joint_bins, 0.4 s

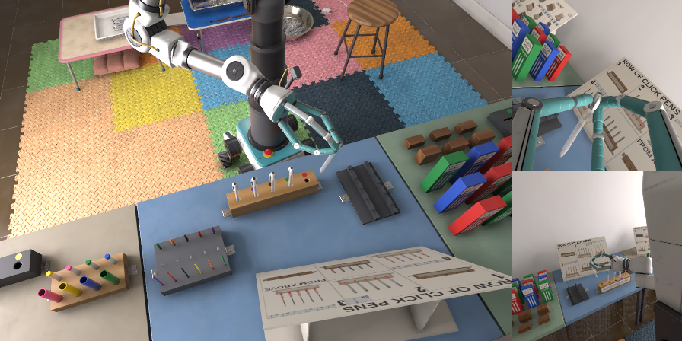R joints -21 25 -27 120 -41 -15 134, 505 -85 975, 91 38 -16, 41 -90 15, 5, tips 0 -13 199, 5 5 198, -5 5 199. Torso joints 447. Camera 827 -406 1556, -50 20 -84, 43 90 -4

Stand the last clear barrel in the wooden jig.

107 82 169 104 137 199 112 0 128 128 128 128 128 128 128 128 128 128
